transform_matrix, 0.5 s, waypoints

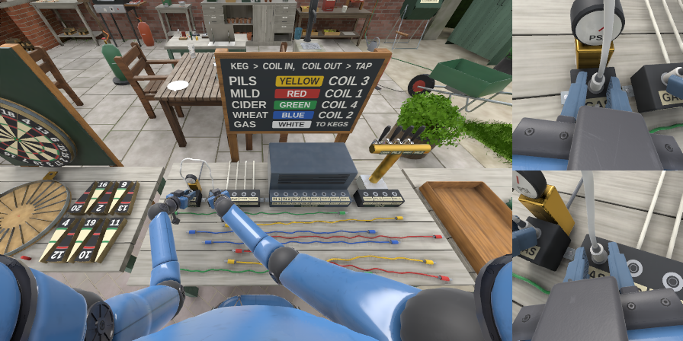R 611 208 85, 70 39 -60, 49 -87 0, 29. L 610 337 85, 77 -21 -60, -25 -97 0, 29. Base. Head 0 50. Camera 107 0 877, 64 0 -77, 0 -100 0
right matrix: 0.524 0.486 0.699 0.611 0.289 -0.874 0.391 0.208 0.801 -0.003 -0.599 0.085; gripper: 0.029
left matrix: 0.582 -0.255 0.772 0.610 -0.151 -0.967 -0.205 0.337 0.799 0.003 -0.601 0.085; gripper: 0.029
base: 0.000 0.000 0.000
head: -0.001 0.880

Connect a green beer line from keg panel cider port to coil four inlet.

right matrix: 0.565 0.610 0.556 0.545 0.540 -0.782 0.311 0.119 0.624 0.124 -0.771 0.103
left matrix: 0.652 -0.432 0.623 0.537 -0.426 -0.889 -0.169 0.353 0.627 -0.155 -0.763 0.103
head: 0.000 0.880
